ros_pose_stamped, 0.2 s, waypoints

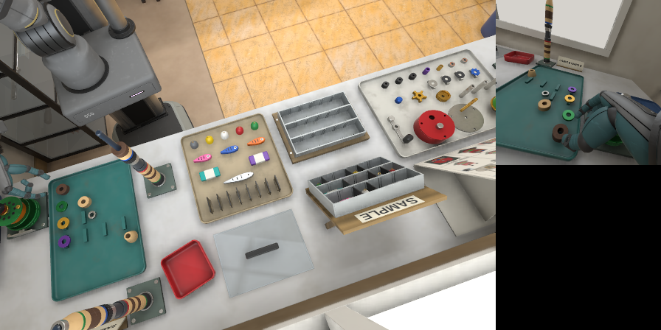R 370 -188 814, 21 45 -87, 91 -42 0, 21, tips 13 16 104, 13 63 106, 5 36 62. Base. Camera 792 232 1419, -34 11 -93, 45 89 -6
pose: {position: {x: 0.3705, y: -0.1878, z: 0.8136}, orientation: {x: -0.813, y: -0.521, z: -0.218, w: 0.138}}
gripper: {position: 0.0212}
thumb: {thumb_x: 0.0129, thumb_y: 0.0160, thumb_z: 0.1042}
index: {index_x: 0.0127, index_y: 0.0631, index_z: 0.1056}
middle: {middle_x: 0.0048, middle_y: 0.0364, middle_z: 0.0623}
base: {forward: 0.0000, left: 0.0000, turn_left: 0.000}

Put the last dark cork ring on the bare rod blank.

pose: {position: {x: 0.3699, y: -0.1892, z: 0.8120}, orientation: {x: -0.815, y: -0.520, z: -0.217, w: 0.136}}
gripper: {position: 0.0209}
thumb: {thumb_x: 0.0128, thumb_y: 0.0156, thumb_z: 0.1042}
index: {index_x: 0.0126, index_y: 0.0627, index_z: 0.1056}
middle: {middle_x: 0.0048, middle_y: 0.0369, middle_z: 0.0618}
base: {forward: -0.0001, left: 0.0000, turn_left: 0.000}
